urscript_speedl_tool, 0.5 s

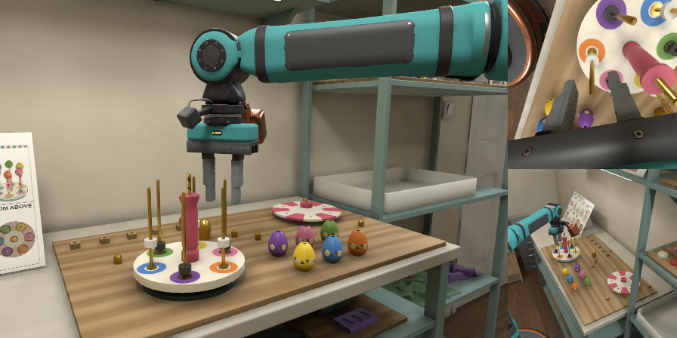R -51 143 620, 0 100 0, -95 0 31, 36. Base. Camera 318, 0 16 99, 100 -1 0

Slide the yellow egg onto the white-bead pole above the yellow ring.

speedl(in_tool([-0.117, -0.102, -0.015, 0.00, 0.00, -0.02]), a=5)
rq_move(172)
set_base([0.000, 0.000, 0.000])
